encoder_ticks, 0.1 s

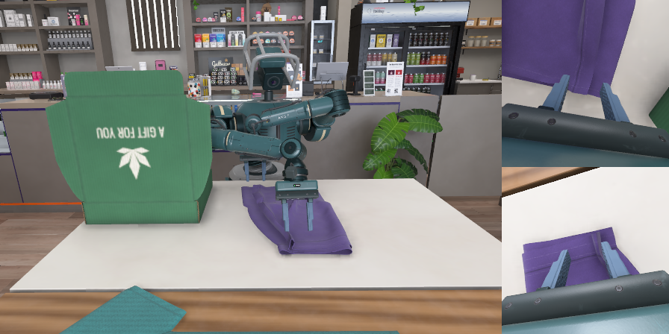R joints 96 18 -98 66 -109 73 -112, 666 -121 59, 48 -11 -87, -26 -96 -2, 50. L joints 112 -10 -96 101 110 -78 92, 260 -125 61, 1 2 -100, -27 -96 -2, 50. Torso joints 247. Base. Camera 1388 -432 472, -92 24 -30, 25 97 -2
3146,2252,933,2801,812,2882,772,50,3323,1932,953,3199,3300,1163,3099,50,247,0,0,2048

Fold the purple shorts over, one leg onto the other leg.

3152,2243,931,2791,814,2895,766,50,3324,1940,960,3204,3301,1165,3097,50,247,0,0,2048
